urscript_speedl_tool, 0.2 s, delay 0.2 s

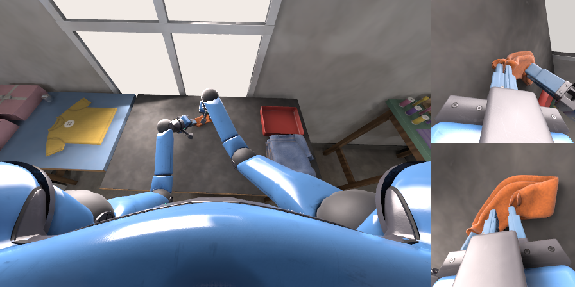R -48 681 552, -10 95 30, 99 13 -8, 22. L -132 698 511, 44 66 61, 65 -70 29, 4. Base. Head 0 62. Camera 722, 0 88 47, 100 0 0

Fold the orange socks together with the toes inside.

speedl(in_tool([0.018, -0.005, -0.076, 0.15, -0.05, 0.06]), a=5) # right
rq_move(174) # right
speedl(in_tool([0.000, 0.000, 0.000, 0.00, 0.00, 0.00]), a=5) # left
rq_move(255) # left
set_base([0.000, 0.000, 0.00])
set_head([0.00, 0.00])
